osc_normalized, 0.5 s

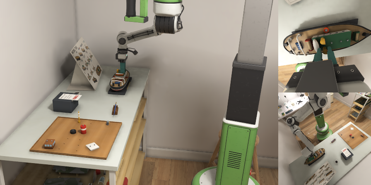R 718 -333 960, 0 0 -100, 24 -97 0, 21. Base. Camera -148 1606 1692, 33 -86 -39, -93 -37 2

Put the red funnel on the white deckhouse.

[-0.019, 0.146, 0.238, 0.000, 0.001, -0.014, 0.16, 0.000, 0.000, 0.000]
